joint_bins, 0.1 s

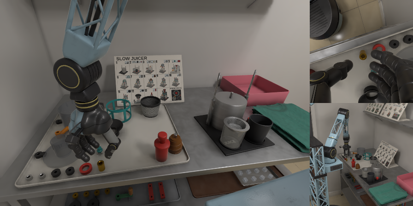R joints -30 38 17 115 -21 30 0, 482 406 95, 0 0 -100, 47 88 0, 38, tips 0 -32 175, 30 30 178, 0 30 178, -30 30 178. Torso joints 581. Camera 83 333 500, 83 -24 -51, -28 -96 1

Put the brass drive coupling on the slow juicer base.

127 130 127 128 127 126 129 64 128 128 128 128 128 128 128 128 128 128 128 128 128
